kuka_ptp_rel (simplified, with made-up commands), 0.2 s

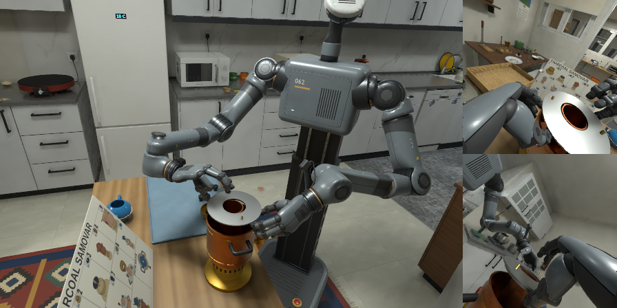R joints 34 23 1 70 111 -94 -76, 594 -94 299, -7 77 -64, -6 63 77, 74, tips 17 1 124, 28 92 125, 6 92 125, -13 40 66. L joints 14 34 -33 115 31 -46 79, 583 38 261, 6 -82 -57, -98 -15 11, 43, tips 17 -17 124, 26 -76 125, 6 -76 125, -13 -41 67. Torso joints 816. Base. Camera 1148 270 781, -76 -45 -47, -53 85 5

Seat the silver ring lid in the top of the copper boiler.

R: PTP_REL {A1 0.05, A2 0.04, A3 0.05, A4 0.21, A5 0.04, A6 0.03, A7 0.26}
L: PTP_REL {A1 0.08, A2 -0.27, A3 -0.15, A4 -0.11, A5 -0.31, A6 -0.07, A7 0.12}
L: GRIP(42.6)
